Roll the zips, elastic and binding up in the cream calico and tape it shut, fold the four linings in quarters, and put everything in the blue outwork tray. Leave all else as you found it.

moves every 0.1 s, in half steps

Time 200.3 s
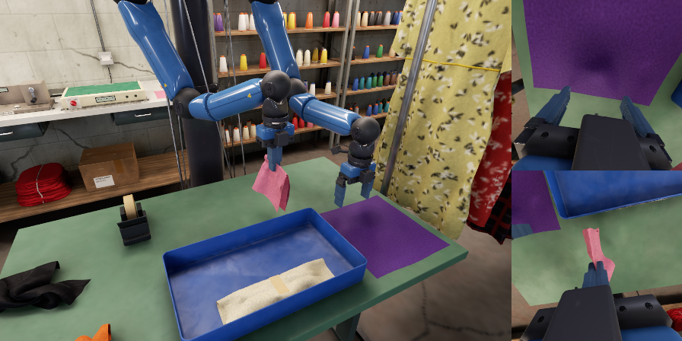C530 R513600427500600499409500458003e447564468 L575631431500600500409500458094e531563498

hold
hold
hold
hold
hold
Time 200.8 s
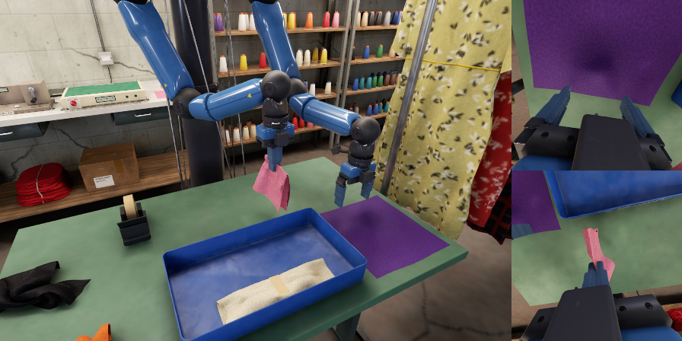C530 R513600427500600499409500458003e447564468 L575632431500600500409500458094e531563498

hold
hold
hold
R507486490499500496500
R513472479500500492500
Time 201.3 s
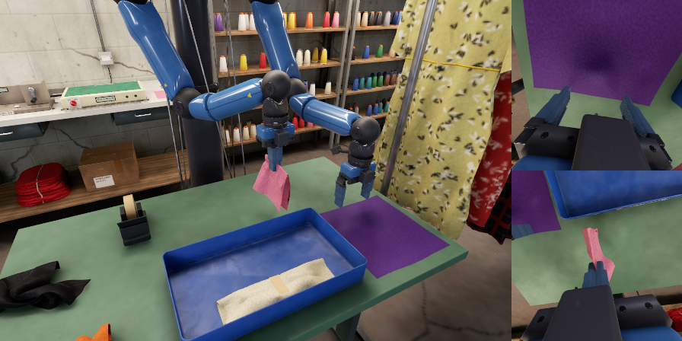C530 R514599426502600498409501458003e447563468 L575632431500600500409500458094e531563498

R516470474501500490500
R517474472499500489500
R517480470499500489500
R518486468499500489500
R521492467502500488500
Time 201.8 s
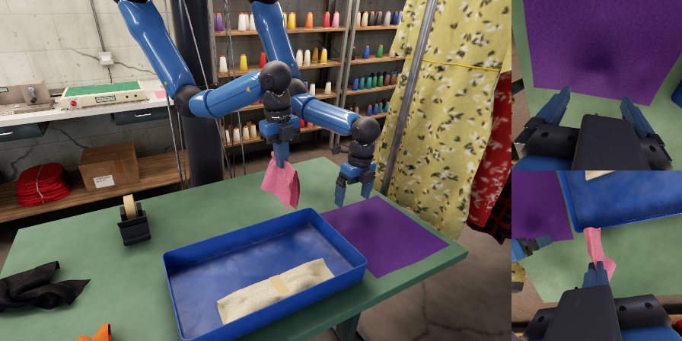C530 R518593418511599498410510458003e450560463 L575632431500600500409500458094e531563498

R521494465505500485500
R522496461505502483500
R525496459505502485500
R523498459505500485500
R523498459503500484500
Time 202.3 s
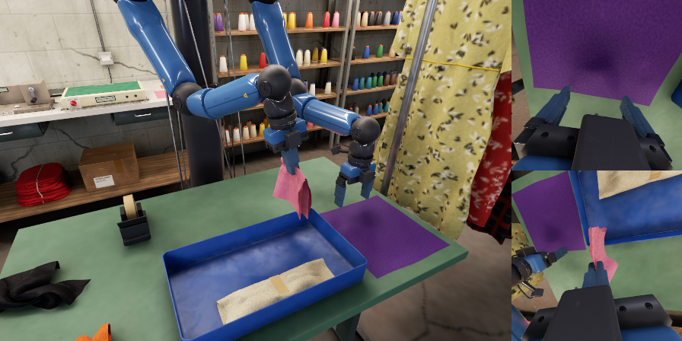C530 R525592407525597503412524459003e451557455 L575632431500600500409500458094e531563498

R522498461503500484500
R521496465505502485500
R518498468507502483500
R517500472507500483500
R514502473507500483500
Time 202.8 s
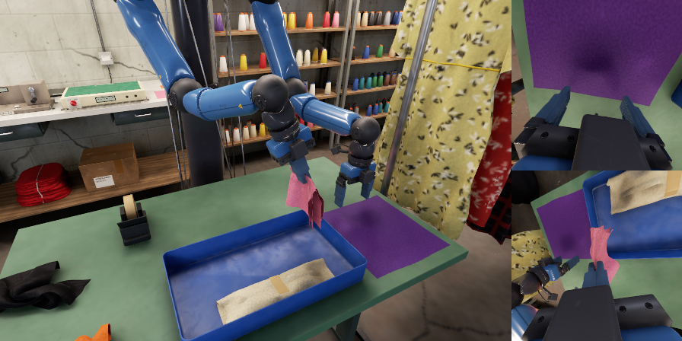C530 R531592398540591508417539461003e451552449 L575632431500600500409500458094e531563498

R512506472507500483500
R512506474508500481500
R511506478507500483500
R506504487503500490500
hold
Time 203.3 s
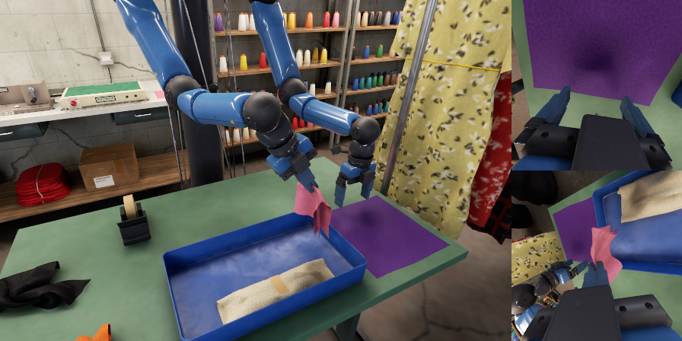C530 R534594391552585513423553464003e450550444 L575632431500600500409500458094e531563498

hold
hold
hold
hold
hold
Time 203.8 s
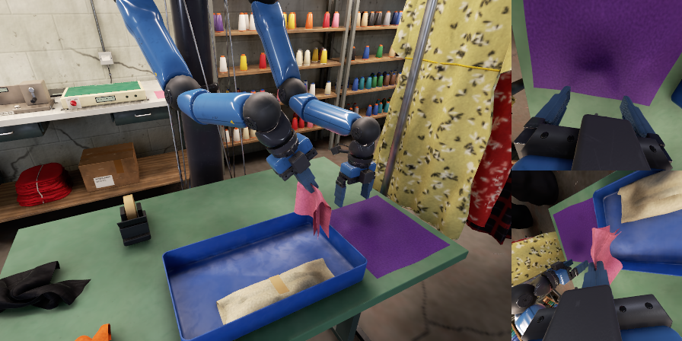C530 R534594391552585513423553464003e450550444 L575632431500600500409500458094e531563498

hold
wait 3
R500500500 L500498500
R500508500e500510500 Le499510502
R500518500e500520500 L500498500e499522502
R499526502e500528500 Le499530502
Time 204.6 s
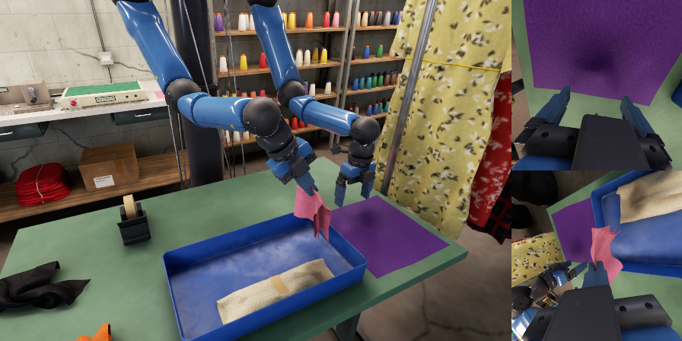C530 R534597391552585513423553464003e450552444 L575631431500600500409500458094e531565498

R500528500e500530500 Le499530502
R500526500e500528500 Le499530502
R500520500e500524500 L500500500e500524500
R500512500e500514500 Le500514500
hold
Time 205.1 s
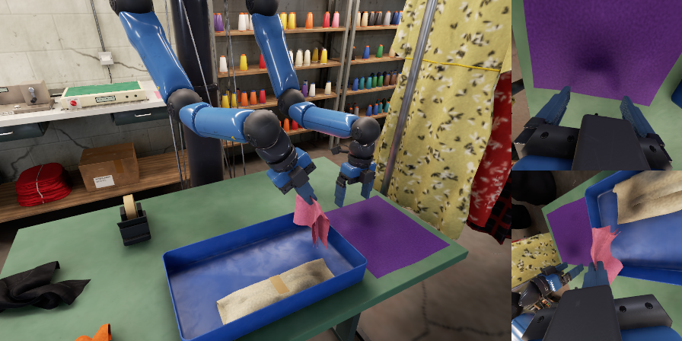C530 R534602391552585513423553464003e450559444 L575631431500600500409500458094e531572498

hold
hold
hold
R484510497503500497500
R471522491504500493500
R473530492502500492500
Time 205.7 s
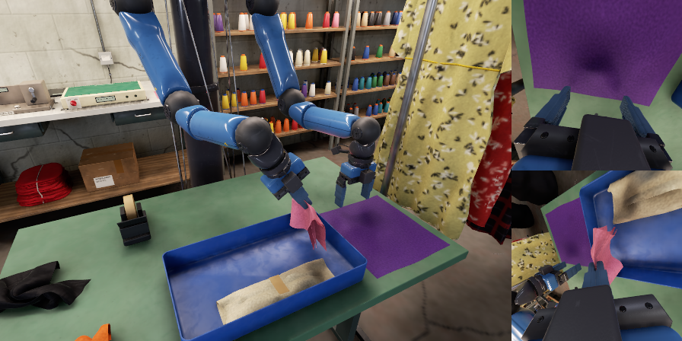C530 R530605390555583514425556465003e448560444 L575632431500600500409500458094e531572498

R479534494502500494500
R485534495504500495500
R487532494
R485530493501500498500
R481528492501500498500
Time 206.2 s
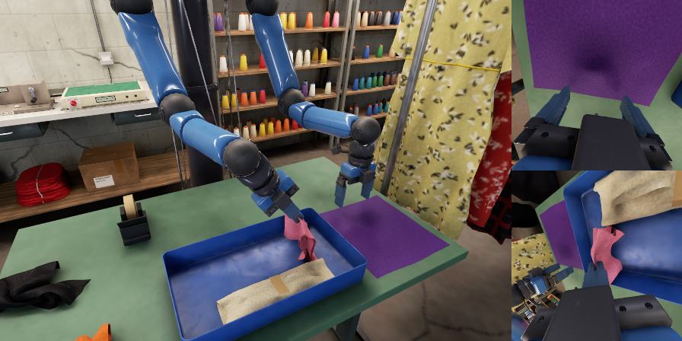C530 R526614388557580516427559466003e444562443 L575632431500600500409500458094e531572498

R480528492501500496500
R478526489
R478526491501502498500
R481524492501502498500
R481526492499500496500
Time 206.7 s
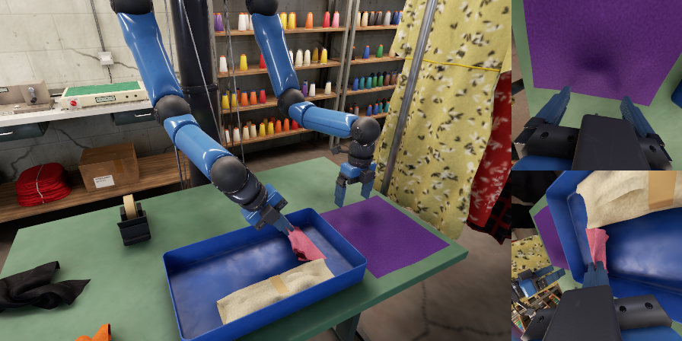C530 R520622386560579516428561467003e441563442 L575632431500600500409500458094e531572498

R481524492499500496500
R483524493
R484522491501502498500
R483522493501502496500
R483520493
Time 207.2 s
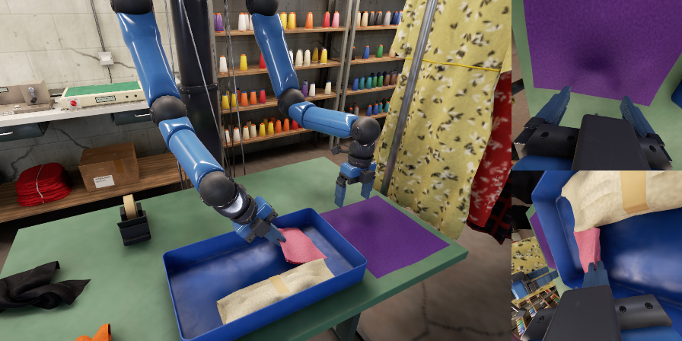C530 R515629384562577516430563468003e439562441 L575632431500600500409500458094e531572498

R485518493
R485518493
R485518493501500498500
R487514496
R492508498
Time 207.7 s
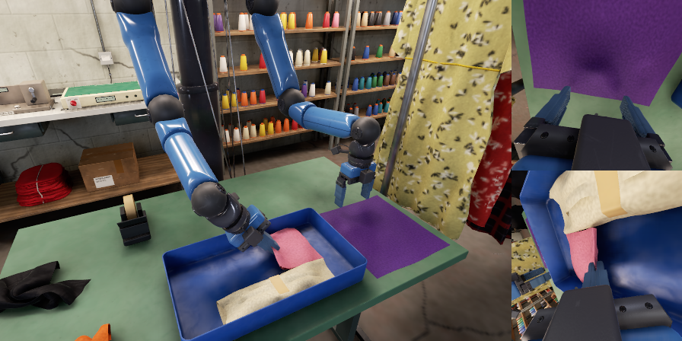C530 R512633382563576516430564468003e438561438 L575632431500600500409500458094e531572498

hold
hold
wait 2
R500500500500500500510
R500500500499498502509
R500498500
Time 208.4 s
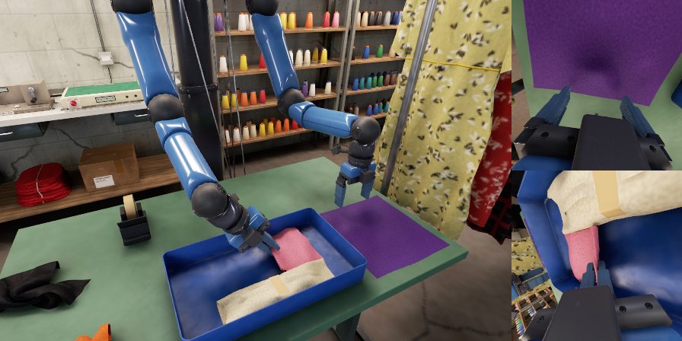C530 R512633382562577516430563467013e438561438 L575632431500600500409500458094e531572498

R498498499501500502510
R498498499501500502500
R498498499499500502512
R498498501499500502500
R498498499499498504507
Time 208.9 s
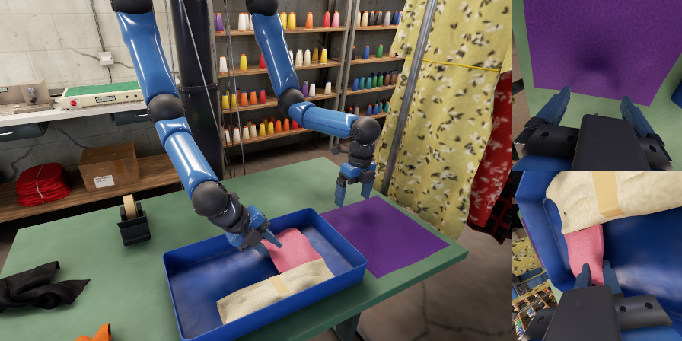C530 R511633382560578516429562467024e438561438 L575632431500600500409500458094e531572498

R495498496498498506500
R487498494497500510500
R480500492497500511500
R476500491497498510500
R474498488497498510503
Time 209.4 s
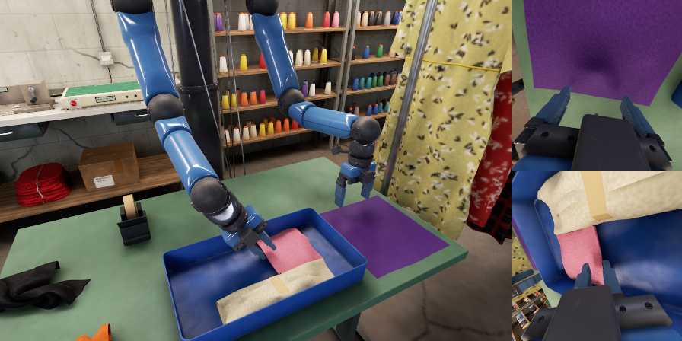C530 R506633380553583515424555465027e438560438 L575632431500600500409500458094e531572498

R476498489497500511500
R480496492494500513500
R483492495494500513500
R485484495493500515500 L499504502
R485480495493500515503 L499510502
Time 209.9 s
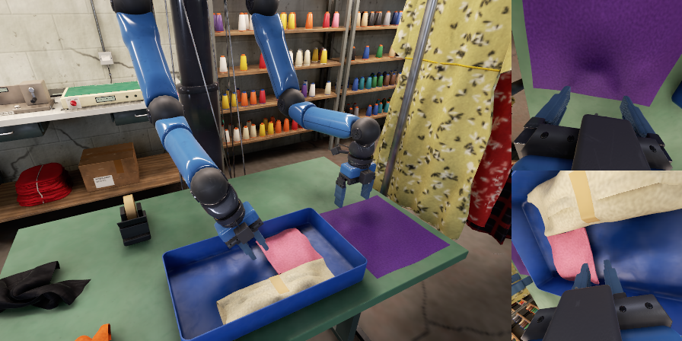C530 R501630377542590510418543462030e438562439 L575632431500600500409500458094e531572498

R486476498493500515500 L500518500
R488474498491498516500 L500520500
R491472502489494515500 L500520500
R492468506489488515500 L500518500
R491464510489486515500 L500512500
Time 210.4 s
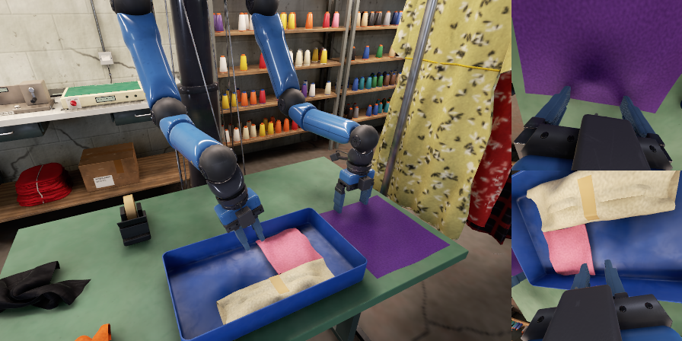C530 R498622378528596503415526454030e439564443 L575638431500600500409500458094e531572498

R490458512487486515504 L500508500
R489454515487486515500 L500506500
R488456517489486515500
R493472510493492510500 L498504501
hold
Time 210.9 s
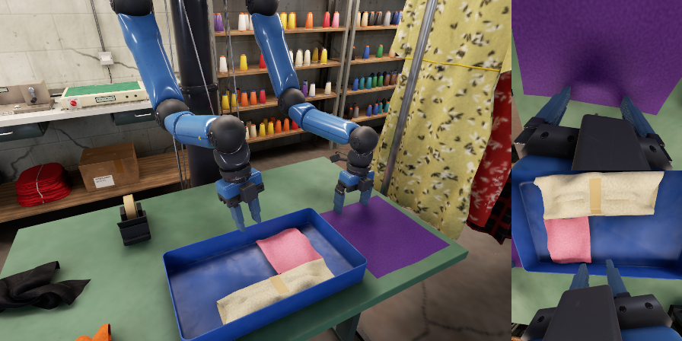C530 R496613381517598496418512443034e440567447 L575638431500600500409500458094e531572498

hold
hold
hold
hold
R504496514499490504500 L495504511
R508494530495480509500 L490504520
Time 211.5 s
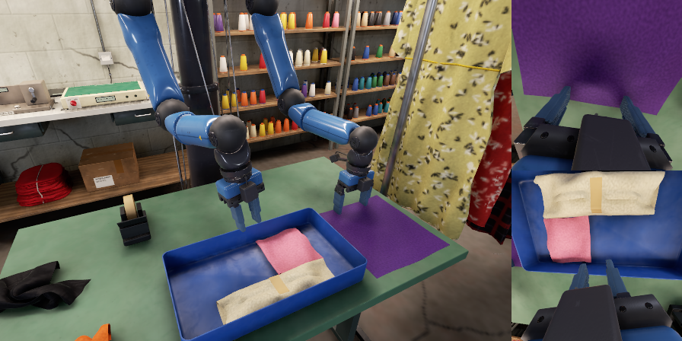C530 R496613382516599496420511441034e440567448 L574638432500600500409500458094e531572499

R507496538493476510500 L487504529
R507496538493476508500 L485504535
R507496538495478509500 L482504540
R508498536495478511500 L480504544
R510498536493478510500 L477504547
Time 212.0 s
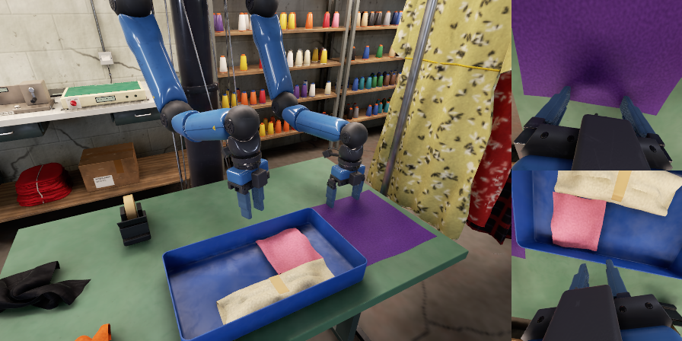C530 R498612392508599493434500425034e441570455 L570638441500600500409500458094e526577507

R510498536495478509500 L476504551
R512500537498474506500 L474504557
R512500537501470504500 L472504558
R514502538501470502500 L472504558
R514502538501470502500 L471504560
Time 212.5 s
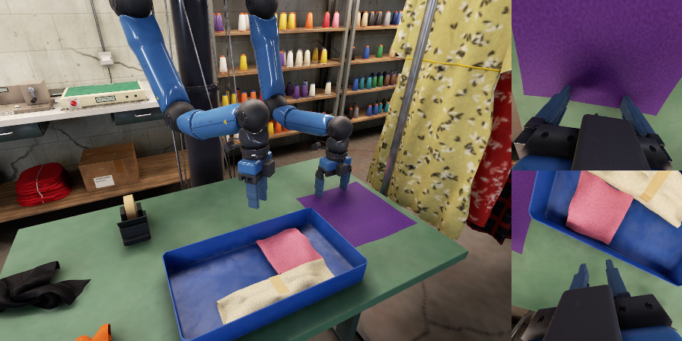C530 R501612403504600492456495410034e442572460 L563638455500600500409500458094e517582521

R513504539503470503500 L473504561
R513506539503470503500 L473504561
R514506538501470502500 L472504558
R516506538501470502500 L472504558
R516506538501470502500 L475504555
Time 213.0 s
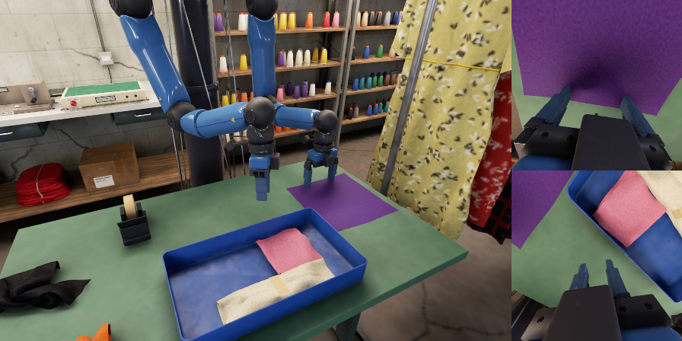C530 R505613413503600495484496401034e442573464 L556638471500600500409500458094e508585534

R516508538503470503500 L476504551
R516510538503470503500 L477504547
R516510538502470501500 L480504544
R516510538502472501500 L483504537
R516512538503472503500 L484504531
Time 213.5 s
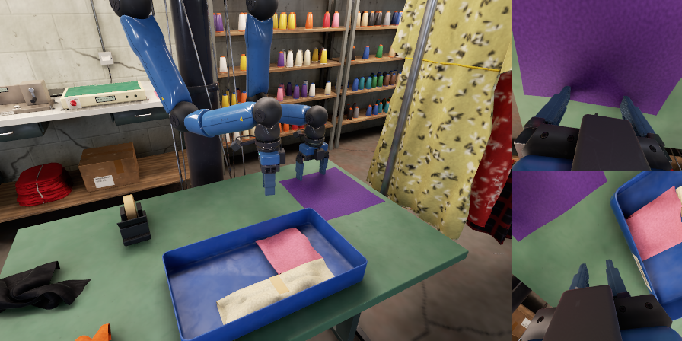C530 R510616424503600498512497401034e443574468 L551638482500600500409500458094e500584544

R518514539503470503500 L488504528
R519514539501470502500 L489504522
R518514539501470502500 L492504519
R516514536501472502500 L493504517
R510510522502482501500
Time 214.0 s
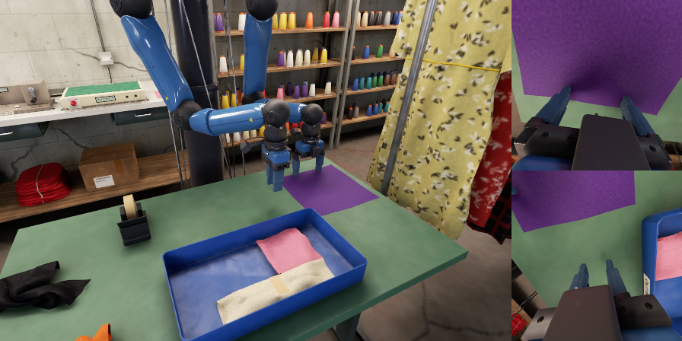C530 R514620434500600500540500408034e445575472 L549638487500600500409500458094e496584548

hold
hold
hold
R502500501 L499494502500506500497
R503500503 L502486501500510500500
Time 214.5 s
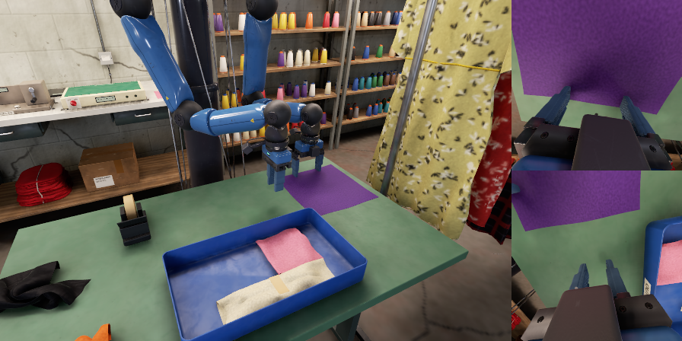C530 R515620435500600500542500409034e445575472 L548638488500600500408500460094e496584548

R505500506 L505482497500512500496
R505500506 L506482493500516500500
R505500504 L509486492500524500494
R507502504 L511490491502532501500
R508504507 L516490490500536500494
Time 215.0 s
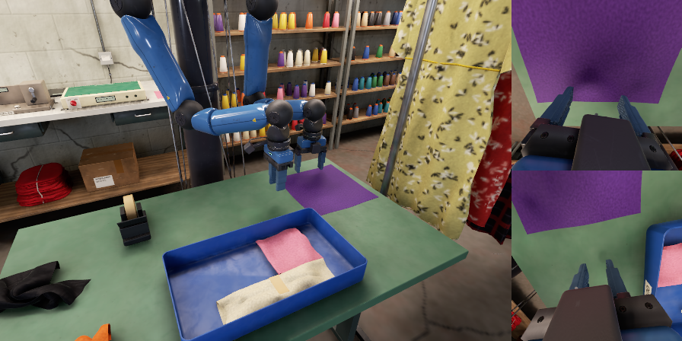C530 R516621437500600500542500409034e446574472 L550634486500600500402500479084e498584546

R510502509 L520490489500538500500
R512502508 L524492489500538500494
R512502508 L527492485500536500500
R514504510 L528492483500536500495
R515506511 L528494483500536500500
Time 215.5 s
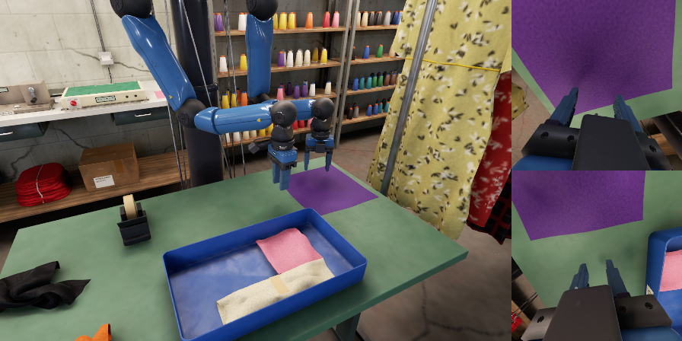C530 R519622439500600500542500409034e448573473 L557632483500600500401500515067e503585540

R521508515 L527494485500536500495
R524508516 L529496486500536500500
R530510519 L527496485500536500495
R533512521 L526498485500538500500
R533514521 L526500485500536500495
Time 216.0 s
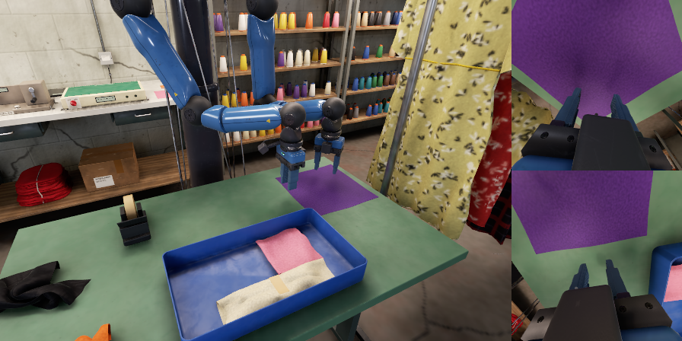C530 R527625444500600500542500409034e453571473 L565631478499600500412499548057e509585534

R535512521 L526502485500532500500
R535514523 L526504483498530499495
R535514523 L527504481498530499500
R533516521 L526506483500532500495
R532516518 L526508485500532500500
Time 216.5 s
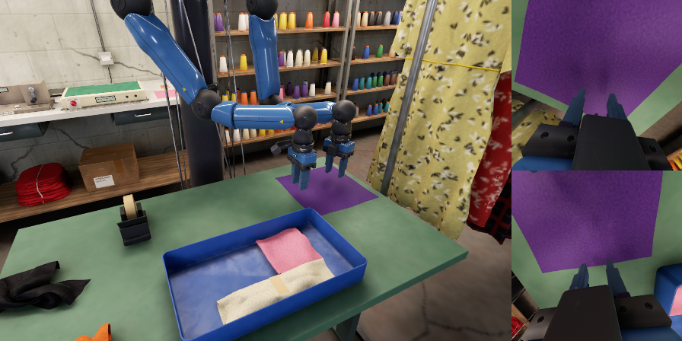C530 R536629450500600500542500409034e461566474 L572632474499600500431499573042e515584528

R528516517 L523510486501532498496
R523516515 L519508485501532498500
R517514512 L512508489500530500496
R512514510 L508508494500528500500
R508512507 L505510497500518500500
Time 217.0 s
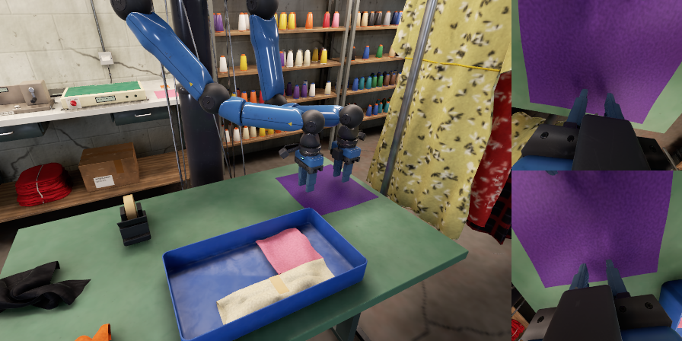C530 R543633453500600500542500409034e467561475 L577635470500600501456499590034e519583525

R505514504 L501510498
R503514503 L500510500
R503514503 L500512500
R502514501 L500512500
R502514501 L498510499
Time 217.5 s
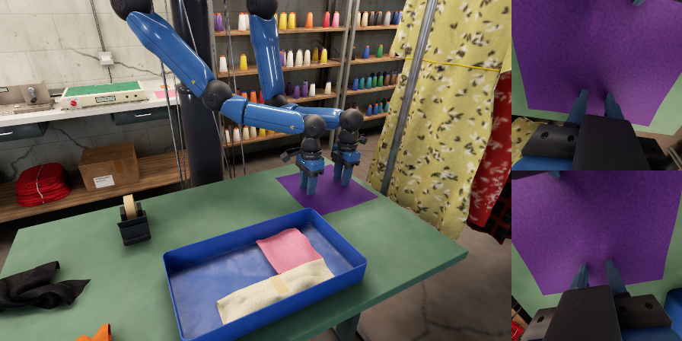C530 R544637454500600500542500409034e469559475 L577638470500600501458499591034e519583524

L498506499
hold
hold
R498502499500500500495 L500502500500500500495
hold
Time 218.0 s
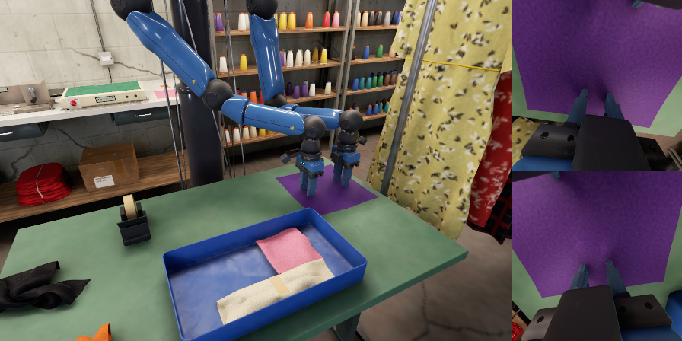C530 R544638454500600500542500409034e469559475 L577638470500600500458500591034e519583525

R499502502500500500495 L500502500500500500495
hold
R498502499499500502495 L500502500500500500495
R498502499499500502495
R500502500500500500495 L499502502500500500495
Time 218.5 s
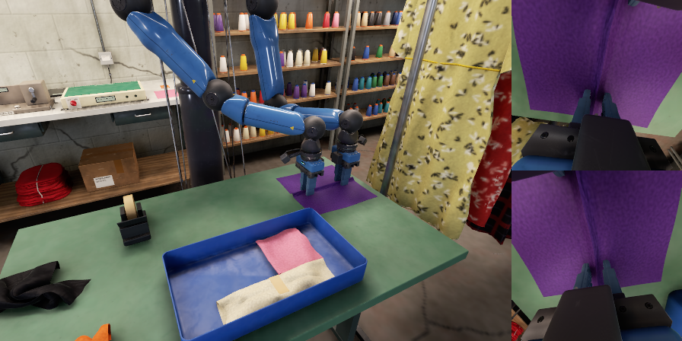C530 R544638454500600500542500409024e469559475 L577638470500600500458500591024e519583525

R500502500500500500495
R500502500500500500495 L500502500500500500495
R500502500500500500495
R500502500500500500495 L500502500500500500495
R500502500500500500495
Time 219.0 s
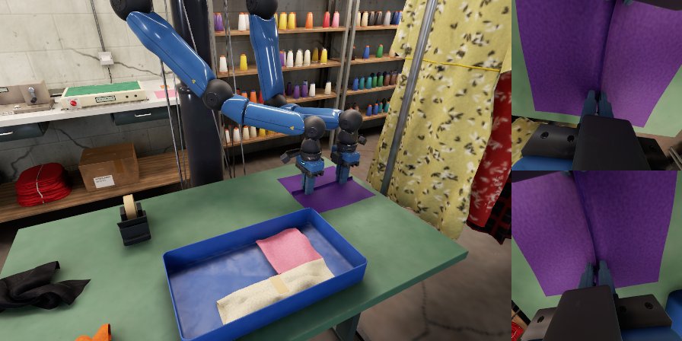C530 R544638454500600500542500409012e469559475 L577638470500600500458500591009e519583525

R500502500500500500496 L500502500502500501497
R498502499500500500497
L500502500500500500497
R500502500502500501497
hold
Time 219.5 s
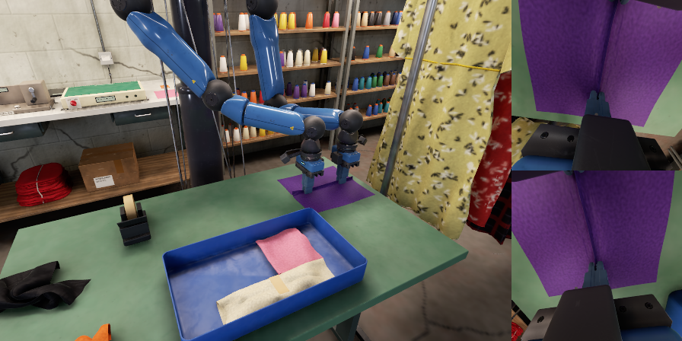C530 R544638454500600500542500409002e469559475 L577638470500600500458500591002e519583525

L500502500500500500504
R500502500500500500504
hold
hold
hold
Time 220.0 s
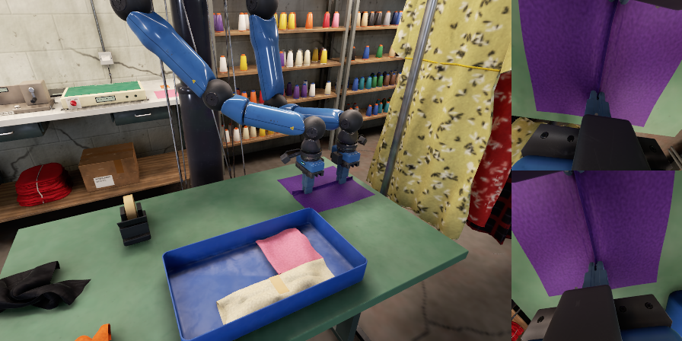C530 R544638454500600500542500409002e469559475 L577638470500600500458500591002e519583525

hold
hold
hold
R498492499 L500492500
R498482499498500499500 L500482500
R500476500 L500476500498500499500
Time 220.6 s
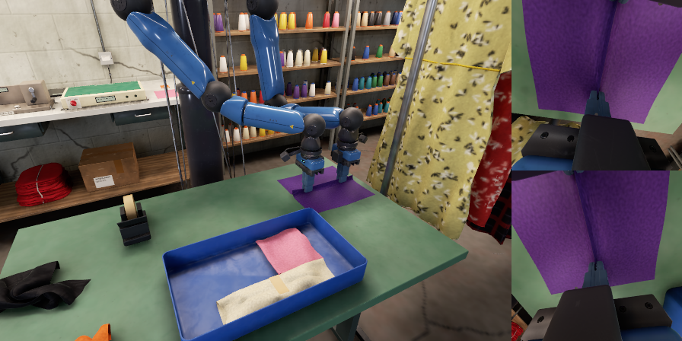C530 R544636454500600500542500409002e468560475 L577636470500600500458500591002e519583525

R500476500 L500474500
R500474500498500499500 L500472500
R500472500 L500472500498500499500
R501470498496500499500 L501470498494500498500
R499470496492500498500 L499468496492500498500
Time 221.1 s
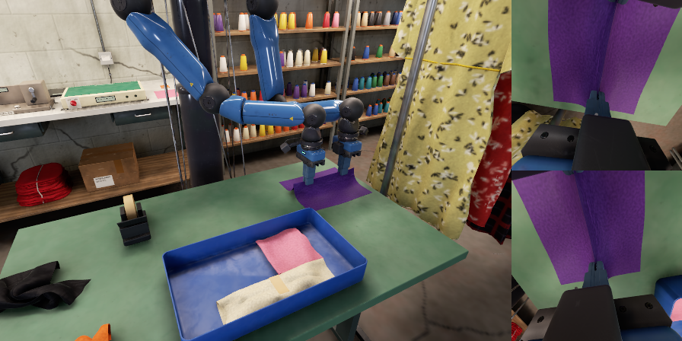C530 R544628454501600497542497409002e466562476 L577628470501600496458504591002e519583525

R497468497490500497500 L499466496493500496500
R497464497491500495500 L497466495493500496500
R495464494493500496500 L495464494492500498500
R496466493492500498500 L496464493490500497500
R497466491490500497500 L497466491491500495500
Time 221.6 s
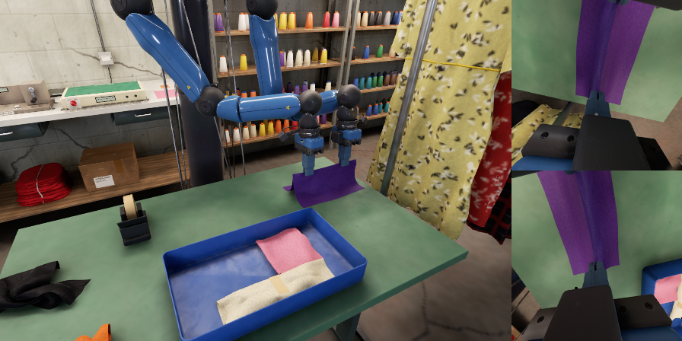C530 R543618452505599489542488410002e463565478 L576618468505599489458512590002e517583526

R495466490491500495500 L495468490493500496500
R489466486493500496500 L489466486492500498500
R487466481492500498500 L486466483490500497500
R482466476490500497500 L484466476491500495500
R480468471490500497500 L480466471493500496500
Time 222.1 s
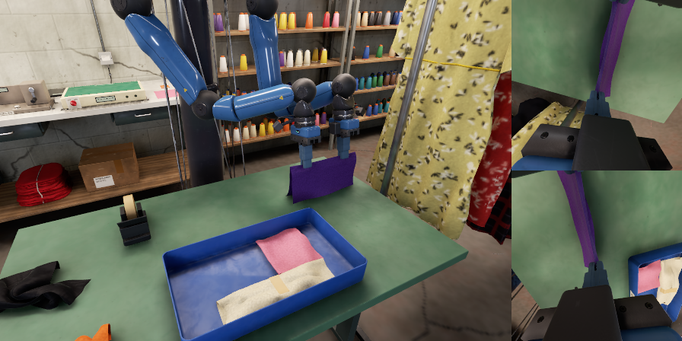C530 R539609447509598481542479412002e459568478 L573609463509598481459521589002e516583526

R476474468493500496500 L476472468493500496500
R474482467493500496500 L474482467492500498500
R471490466 L471490466494500498500
R467494465 L466496467
R463498464 L463498464
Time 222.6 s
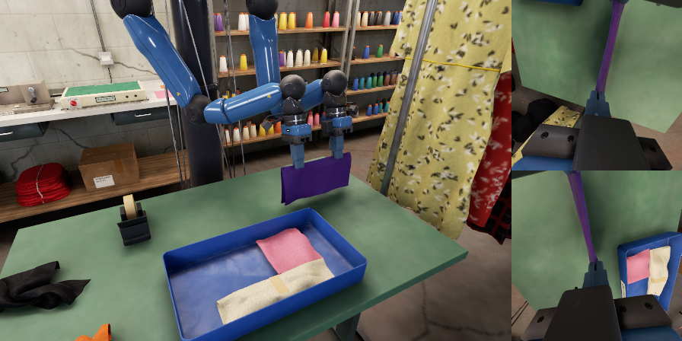C530 R531605438511597477541475412002e453571477 L565606454511597477459525588002e515583525

R460498461 L458498460
R454498459 L454498457
R452498458 L453498456
R450500458498502501500 L452496458
R450498458 L452498458
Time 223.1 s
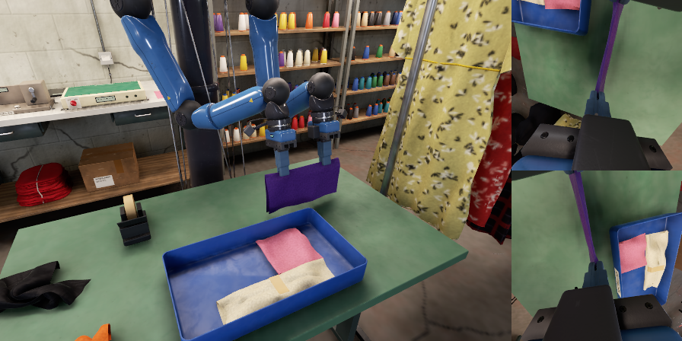C530 R518605426511597477540474412002e445575474 L552605442511597477459525588002e514583521

R450498458 L450500458
R454498459500500500500 L451498460
R455500463 L455498463
R458500466 L458500466
R459500469 L461500469
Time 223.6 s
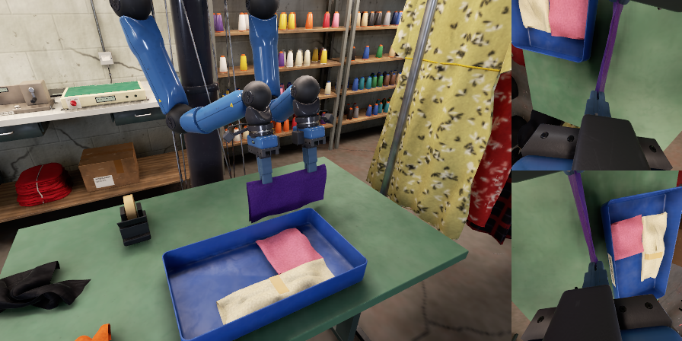C530 R506605416511597477541474412002e439577472 L539605431511597477459525588002e513582515

R463500472 L463500472
R464502473 L464500473
R464502473 L464500473
R466502475 L464502474
R466502475 L466504475
